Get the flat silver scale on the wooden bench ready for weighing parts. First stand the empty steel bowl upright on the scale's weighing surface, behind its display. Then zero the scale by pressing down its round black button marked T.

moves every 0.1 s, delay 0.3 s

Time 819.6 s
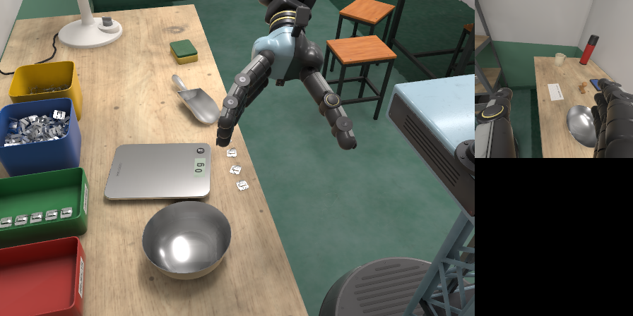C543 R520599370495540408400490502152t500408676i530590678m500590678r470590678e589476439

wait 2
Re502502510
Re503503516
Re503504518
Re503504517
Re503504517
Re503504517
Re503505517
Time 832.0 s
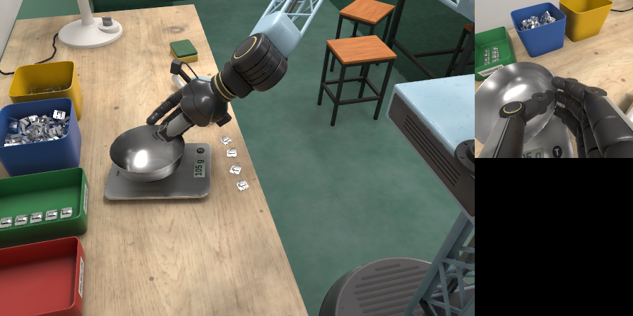C543 R460647430425566508520511597000t500489675i530504675m500511678r470505676e574560512

R501498500t500499500i500502501m500501500r500501500
R503494500t500495500i500506501m500505500r500506500
R506487499t500490500i500513501m500508499r500512500
R512479498t500487501i500516501m500510500r500514501
R520474497t500487501i500516501m500511500r500514501
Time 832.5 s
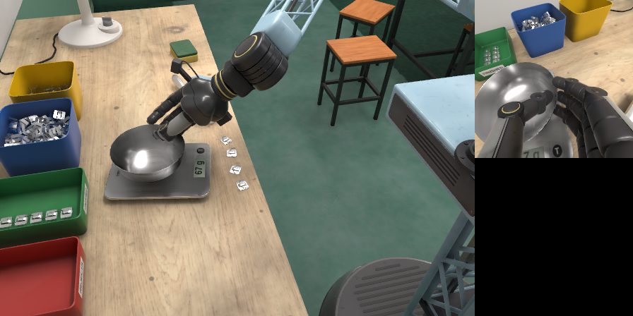C543 R460647430425566508520511597002t500487675i530505676m500513678r470507677e574560513

R533480495503500497500t500487501i500514501m500511500r500513501e514476501
R543490494505499495500t500487500i500513501m500512500r500513501e512474497
R543500493506499494500i500510500m500509500r500510500e507477496
R538504494505499495500r500506500e503483494
R528505495504500496500i500503500e500489496
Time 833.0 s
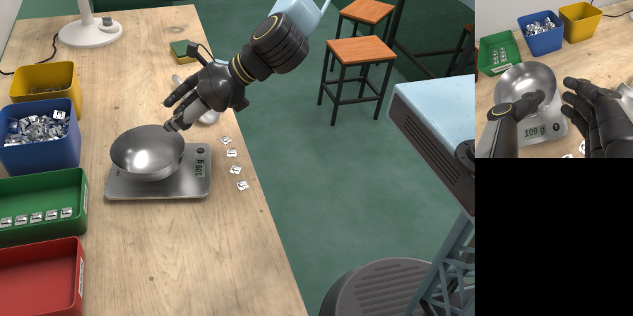C543 R469637429426567509521510597031t500472676i530525677m500526678r470526677e580550513

R518504497502500497500m500501500
R509502498501500498500
R503501500
hold
hold
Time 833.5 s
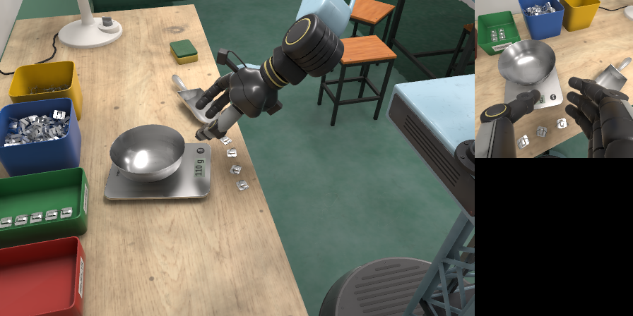C543 R487638426431571513520501598049t500462676i530535678m500535678r470535678e582543512

hold
Rt500509503i500496503m500496503r500496503
Rt500536503i500491508m500491508r500491508
Rt500561496i500485510m500485510r500485510
Rt500575478i500477506m500477506r500477506
Rt500554480i500485503m500485502r500485503
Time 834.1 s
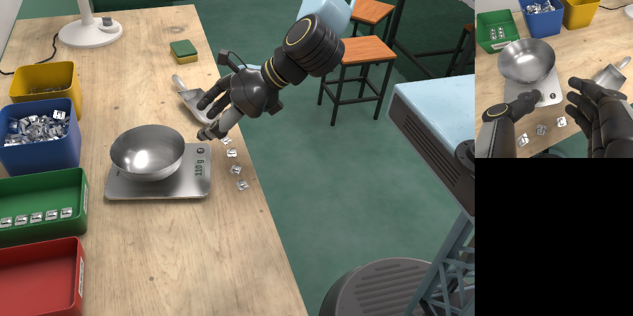C543 R487638426431571514520500598048t500464676i530535679m500535679r470535679e582542511

Rm500489500
Rt500521486i500495500m500483499r500495500
Rt500513490i500493496m500479496r500493496
Rt500500496i500491482m500467480r500491482
Rt500485500i500496461m500473458r500497461
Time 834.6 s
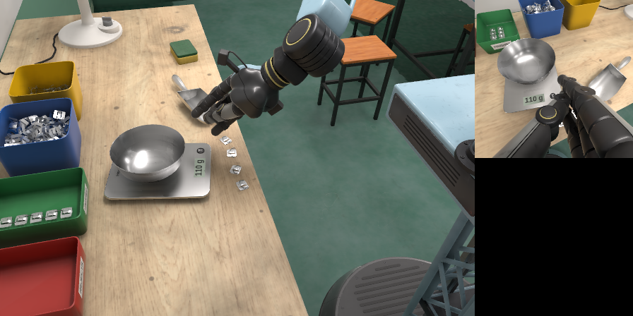C543 R487638426431571514520500598000t500523675i530515689m500538691r470515689e582542511

Rt500476502i500509452m500479447r500508452
Rt500479502i500513465m500483454r500513465
Rt500484504m500484469
Rt500491501i500505494m500500493r500505495
Rt500494502i500502498m500500495r500502498
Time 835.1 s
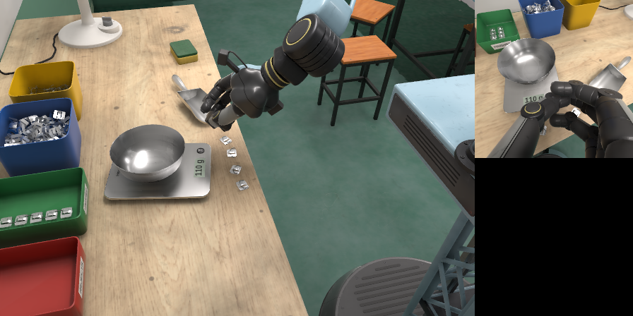C543 R487638426431571514520500598000t500510673i530507642m500526657r470507642e582542511

R500501500t500496502m500498495
R499505500m500498496
R496511500t500500501
R492519500m500498499
R491526500500499500500t500501501
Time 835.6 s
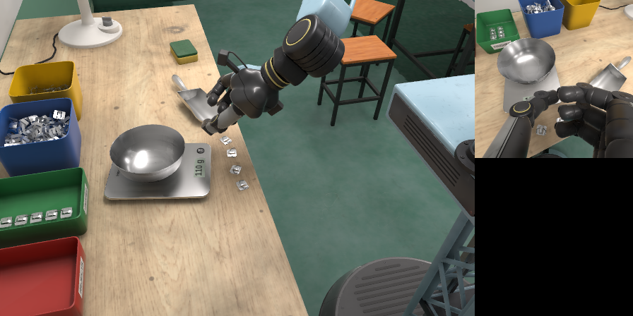C543 R487639426431571514520500598000t500498675i530514632m500517634r470514632e582542511

R494527500e489524502
R497523501e492521502
R499517500t500501500e494516501
R500513500t500501500e496512501
R501509500e497509500
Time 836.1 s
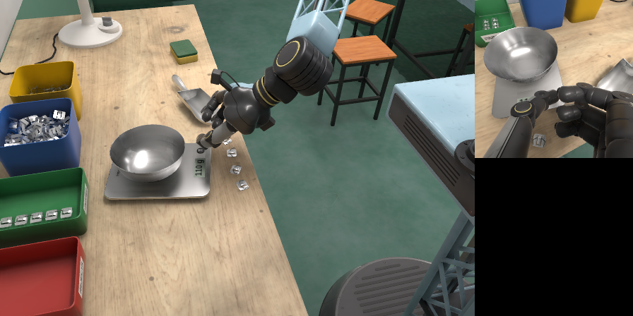C543 R484650427431572513519500598000t500499676i530514632m500515633r470514632e577550512

R501508500e498507501
Re498505499
hold
hold
Rt500499501
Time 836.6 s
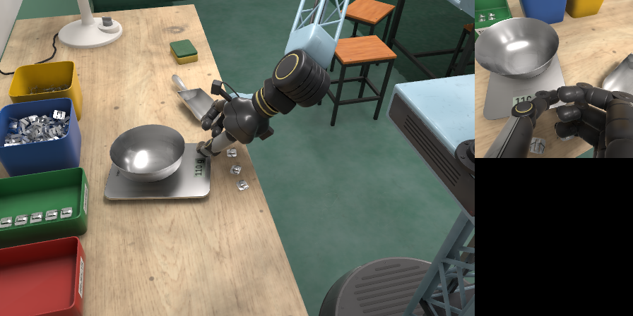C543 R483655426431571513519500598000t500501675i530514632m500515633r470514632e575556512

R501504501t500499502
R501498501
R502490501
R506476499t500499501
R512463497500500501500e515471500
R524458495501500502500t500500499e520470501
R533459494501500504500e523471502
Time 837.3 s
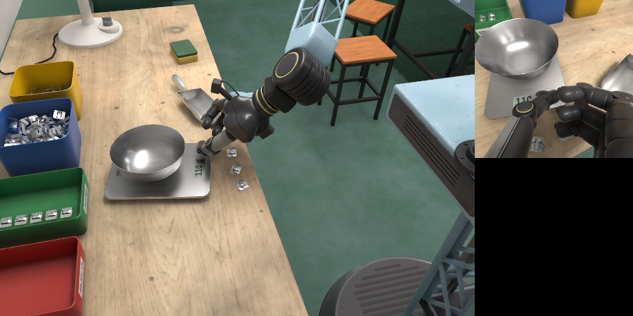C543 R484654427431571513519500598000t500500676i530514632m500515633r470514632e576554512

R535463493501500504500e522473501
R530469494501500504500
R517482497
hold
hold
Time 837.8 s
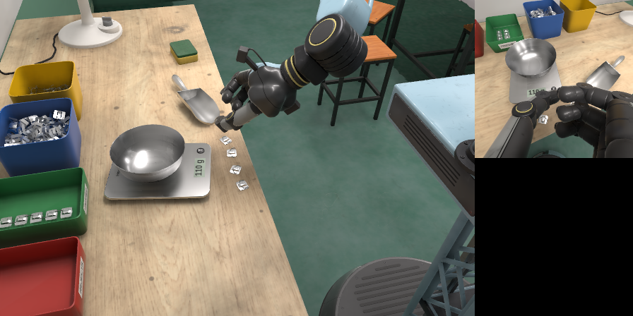C543 R495635425428568514519500598000t500500676i530514632m500515633r470514632e586539512

hold
hold
Rr500500501
Rt500487505i500504513m500503513r500504513
Rt500457510i500525537m500524537r500525537
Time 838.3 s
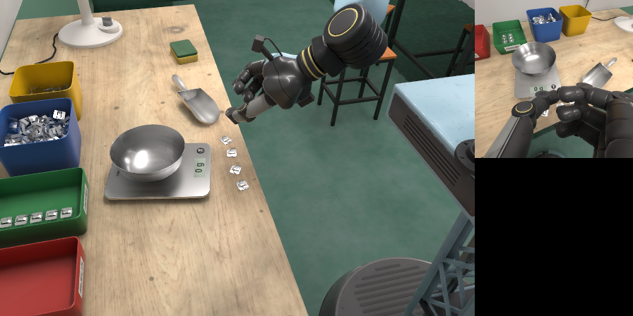C543 R501629423427566514519500598000t500500676i530514632m500515633r470514632e589536512

Rt500432506i500556544m500555544r500556544
Rt500428497i500566528m500566528r500566528
Ri500545508m500545508r500545508
Rt500467491m500518499
Rt500483494i500509498m500508498r500509498
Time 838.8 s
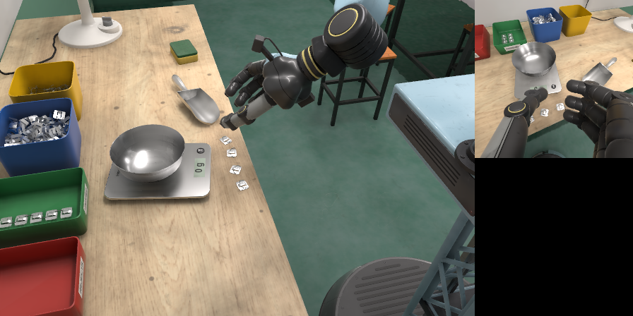C543 R501629423427566514519500598054t500464686i530541671m500541671r470541671e589536512

Ri500506499
hold
hold
Rm500501500
hold
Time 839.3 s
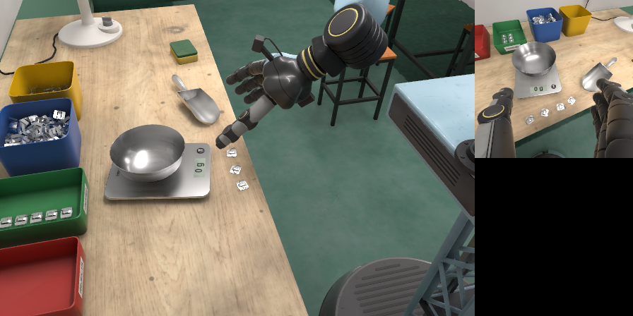C543 R501629423427566514519500598152t500409677i530589678m500589678r470589678e589536512

hold
hold
hold
hold
hold
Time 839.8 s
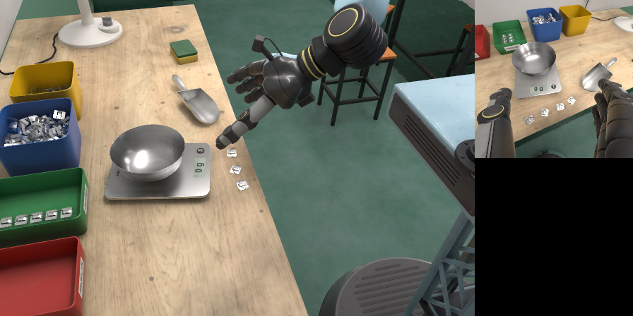C543 R501629423427566514519500598152t500407676i530590678m500591678r470590678e589536512

hold
hold
hold
hold
hold
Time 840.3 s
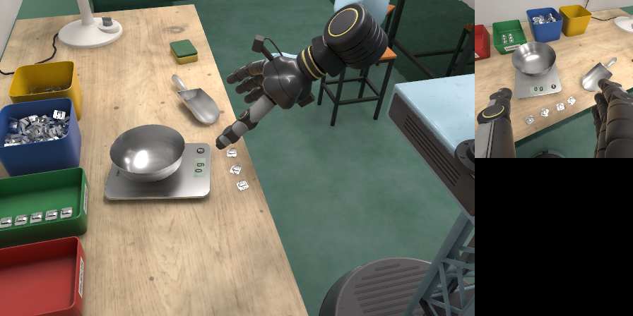C543 R501629423427566514519500598152t500407676i530590678m500591678r470590678e589536512

done
